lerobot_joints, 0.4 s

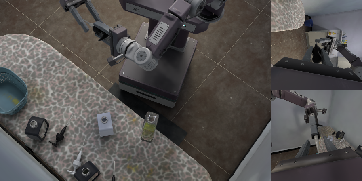R joints 47 16 122 66 85 28, 402 -203 1027, 51 79 -34, 86 -46 22, 54. L joints -16 46 68 70 89 141, 415 -173 1036, -38 -87 -33, -37 -18 91, 32. Torso joints 547. Camera 1037 195 2107, -38 -12 -92, -36 93 2
{"right_j1.pos": 46.8, "right_j2.pos": 15.8, "right_j3.pos": 121.9, "right_j4.pos": 66.4, "right_j5.pos": 84.5, "right_j6.pos": 27.6, "right_grip.pos": 49, "left_j1.pos": -16.4, "left_j2.pos": 45.5, "left_j3.pos": 67.6, "left_j4.pos": 69.7, "left_j5.pos": 88.8, "left_j6.pos": 140.6, "left_grip.pos": 29, "t1.pos": 547.5}

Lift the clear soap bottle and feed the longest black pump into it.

{"right_j1.pos": 47.2, "right_j2.pos": 15.1, "right_j3.pos": 121.6, "right_j4.pos": 66.0, "right_j5.pos": 85.2, "right_j6.pos": 28.5, "right_grip.pos": 71, "left_j1.pos": -13.9, "left_j2.pos": 41.8, "left_j3.pos": 68.4, "left_j4.pos": 65.2, "left_j5.pos": 89.3, "left_j6.pos": 142.3, "left_grip.pos": 23, "t1.pos": 547.5}
